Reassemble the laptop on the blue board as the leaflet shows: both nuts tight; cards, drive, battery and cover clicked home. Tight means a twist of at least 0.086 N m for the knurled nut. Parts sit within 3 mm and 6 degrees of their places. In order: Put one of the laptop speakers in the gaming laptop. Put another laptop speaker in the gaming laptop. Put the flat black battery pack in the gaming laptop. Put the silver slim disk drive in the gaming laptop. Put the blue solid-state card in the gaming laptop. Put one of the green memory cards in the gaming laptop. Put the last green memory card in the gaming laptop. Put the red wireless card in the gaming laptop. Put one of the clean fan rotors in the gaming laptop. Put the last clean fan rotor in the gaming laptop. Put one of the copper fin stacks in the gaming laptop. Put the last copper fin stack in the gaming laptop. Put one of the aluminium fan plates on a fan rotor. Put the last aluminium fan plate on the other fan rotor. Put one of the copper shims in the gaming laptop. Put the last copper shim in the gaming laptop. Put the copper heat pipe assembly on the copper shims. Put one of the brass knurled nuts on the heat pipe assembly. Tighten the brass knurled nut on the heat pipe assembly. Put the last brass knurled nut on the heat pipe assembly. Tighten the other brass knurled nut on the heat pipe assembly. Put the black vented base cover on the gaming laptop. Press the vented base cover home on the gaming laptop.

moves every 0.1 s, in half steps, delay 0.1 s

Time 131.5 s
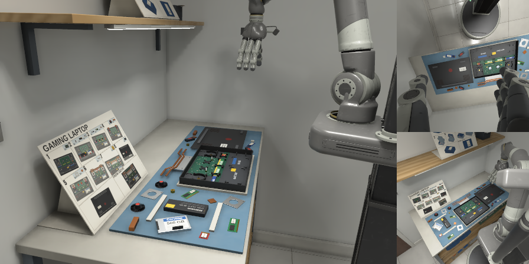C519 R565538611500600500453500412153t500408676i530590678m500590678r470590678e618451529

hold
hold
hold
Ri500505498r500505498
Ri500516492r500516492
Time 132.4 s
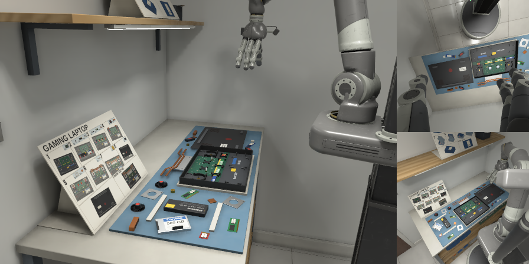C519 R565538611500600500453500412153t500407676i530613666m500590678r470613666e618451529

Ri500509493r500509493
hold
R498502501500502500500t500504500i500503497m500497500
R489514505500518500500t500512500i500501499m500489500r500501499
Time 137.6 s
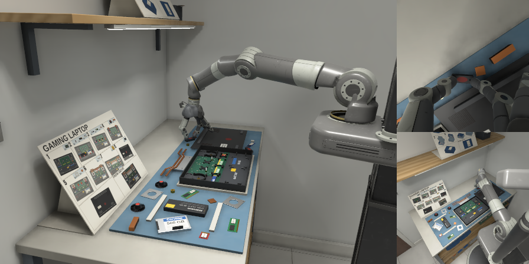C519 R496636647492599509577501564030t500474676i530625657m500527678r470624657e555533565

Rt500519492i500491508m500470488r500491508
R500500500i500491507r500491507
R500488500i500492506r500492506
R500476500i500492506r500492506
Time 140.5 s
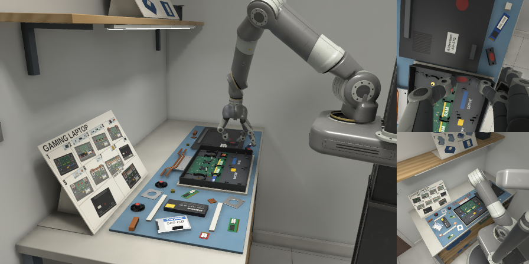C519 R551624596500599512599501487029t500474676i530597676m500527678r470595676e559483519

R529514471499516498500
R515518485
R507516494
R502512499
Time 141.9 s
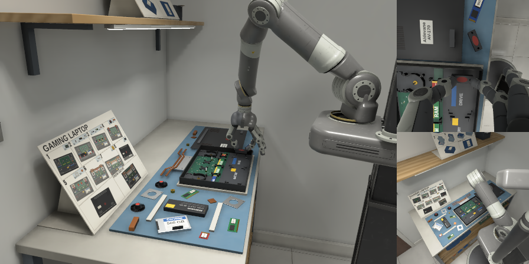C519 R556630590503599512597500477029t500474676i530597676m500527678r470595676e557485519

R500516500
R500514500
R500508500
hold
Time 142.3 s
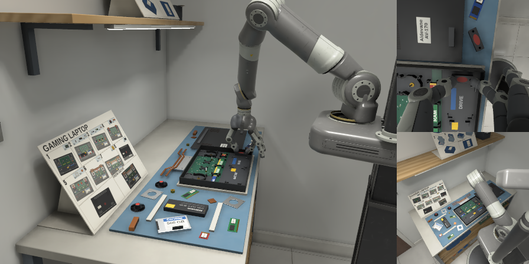C519 R556633590503599512597500477029t500475676i530597676m500527678r470595676e556486521

hold
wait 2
Rt500517494i500502499m500473490r500503499
Rt500508497i500513492m500484495r500514493
Rt500498500i500517490m500497499r500521487
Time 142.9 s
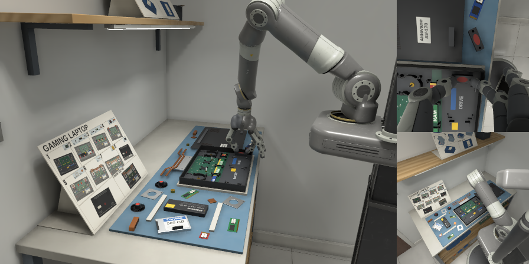C519 R556633590502599512597500477029t500475676i530599674m500527678r470599675e556486521

Rt500495500i500522485m500501500r500524484
Rt500494500i500516489m500502500r500516489
Rt500494500i500512490r500510492
Rt500495500r500505496
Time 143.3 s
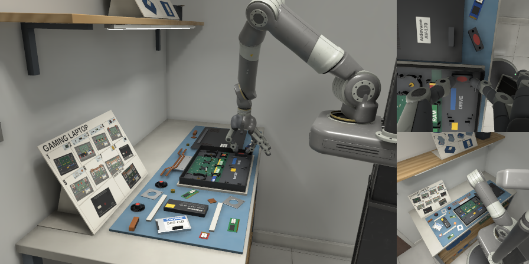C519 R556633590503599512597500477035t500470676i530621660m500528678r470623659e556486521

Rt500498500
R500492500t500501500r500505496
R500480500r500502498
R500476500
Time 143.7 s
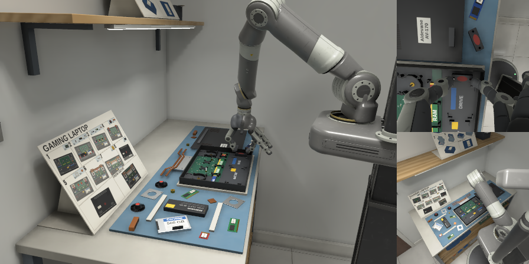C519 R556631590503599512597500477037t500468676i530624657m500529678r470624658e557485520

R500480500r500501499
R500488500
R500492500r500503497
hold
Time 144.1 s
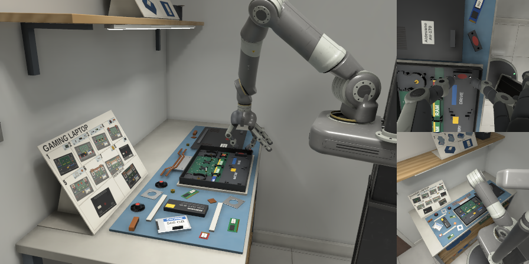C519 R556627590503599512597500477036t500469676i530625657m500529678r470623659e558483518

R500498500
Rr500503497
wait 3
R504494507498484501500t500499500m500501500
R508490514498466501500
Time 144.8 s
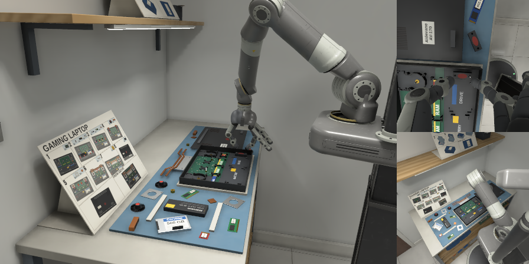C519 R556627590502599512598500479036t500469676i530625657m500529678r470622659e559482519

R515492525498446499500
R517498529496430499500t500499500m500501500
R516500533496422499500
R518500534496420499500
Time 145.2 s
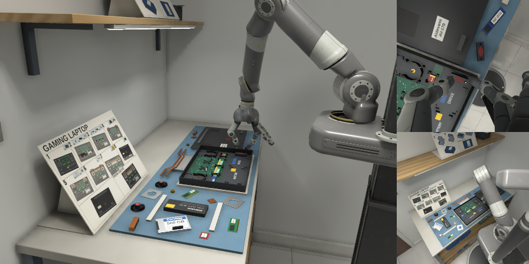C519 R560626596498600509595500531038t500468676i530625657m500530678r470622659e568477533

R518498534496418499500
R516498533495418497500
R516500535497418497500
R516500535499420496500
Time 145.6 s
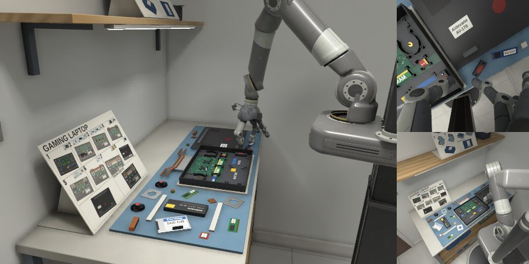C519 R563626603495600504564500577039t500468676i530625657m500530678r470622659e577475547

R519502536498420494500
R519504536498420494500
R515510531499426496500
R514514525499434496500
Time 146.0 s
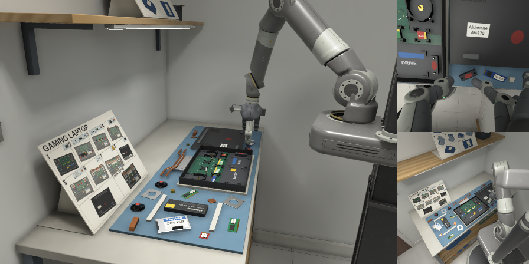C519 R567627611498600501507499600039t500468676i530625657m500530678r470622659e583477556

R508516514499452498500
R504518507499470498500
R503516503500486500500
R501514504500496500500
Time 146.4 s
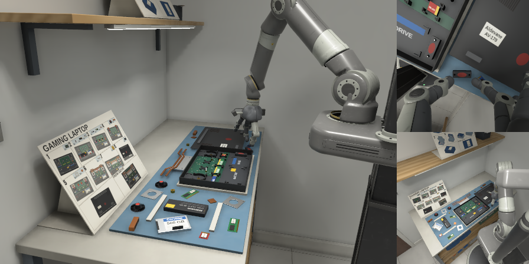C519 R569631613500600500474500597039t500468676i530625657m500530678r470622659e585479562

R501512502
R500508500
hold
R499500498
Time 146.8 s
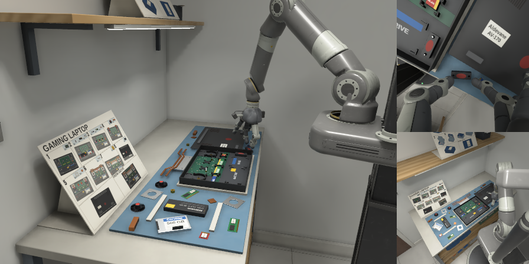C519 R569633614500600499474500597039t500468676i530625657m500530678r470622659e584480563

hold
hold
R500500500
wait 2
R498502499
R497506497
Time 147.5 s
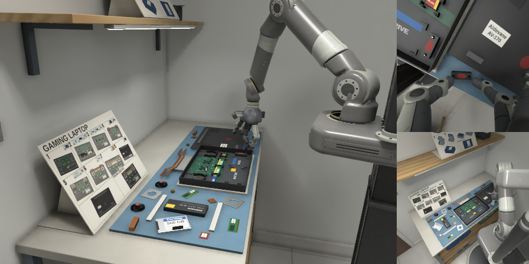C519 R569633614500600500474500597039t500468676i530625657m500530678r470622659e584481563

R497516497
R499522498
R500516500
hold
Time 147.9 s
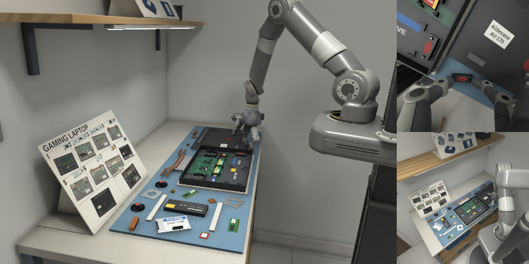C519 R568636613500600499474500597039t500468676i530625657m500530678r470622659e583483564

hold
R502500499t500504500m500496500r500503498
Rm500495500
Rt500504500m500495500
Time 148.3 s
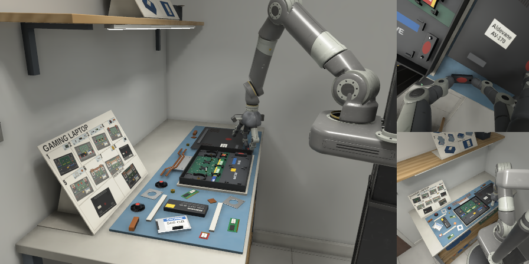C519 R568637613500600499474500597037t500469676i530625657m500529678r470623658e583483564

R500500500t500504500m500495500
Rt500504500m500495500
Rt500504500m500495500
Rt500499500m500494500
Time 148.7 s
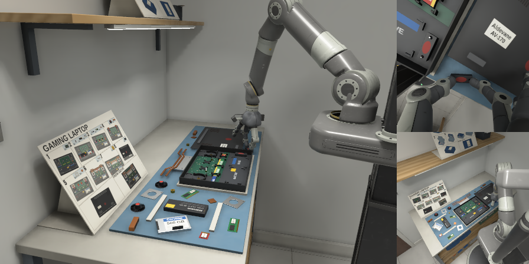C519 R568636613499600500474500597029t500472676i530625657m500524679r470625657e583483564

Rt500503499i500500501m500494498
Rt500511497i500496504m500484494r500495505
Rt500518494i500493506m500474489r500493506
R500500500t500521492i500493506m500471487r500493506
R500490500i500492506r500490508
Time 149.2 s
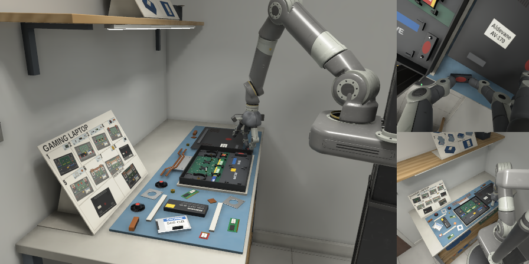C519 R568636613499600500474500597029t500471676i530619662m500524678r470617664e583483564

R500478500i500492506r500493505
R500474500i500492506r500495503e496486480
R500482500i500492505e496490485
R500488500i500492505r500501500e500494492
